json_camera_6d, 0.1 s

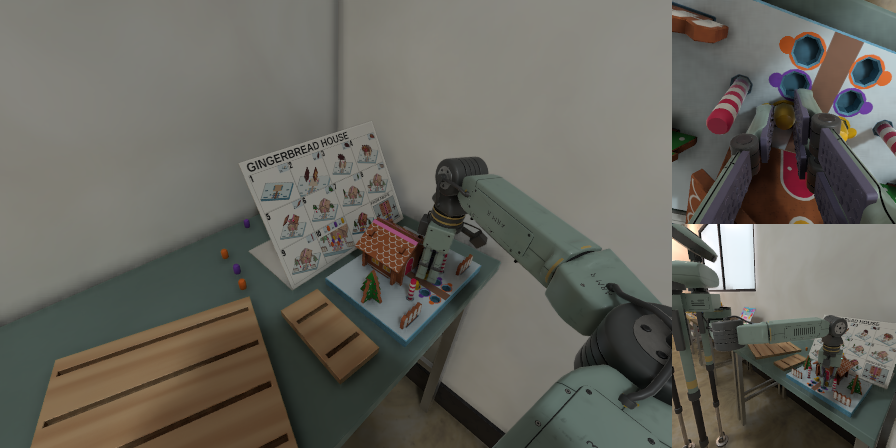R 215 107 714, -6 80 60, -48 51 -72, 16. Base. Camera 539, 0 -82 -57
{"arm": {"position": [0.215, 0.107, 0.714], "rotation": [0.874, 0.333, -0.353, -0.482, 0.505, -0.716], "gripper": 0.016}, "base": [0.000, 0.000, 0.000]}

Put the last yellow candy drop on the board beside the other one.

{"arm": {"position": [0.215, 0.107, 0.714], "rotation": [0.874, 0.333, -0.353, -0.481, 0.505, -0.717], "gripper": 0.030}, "base": [0.000, 0.000, 0.000]}
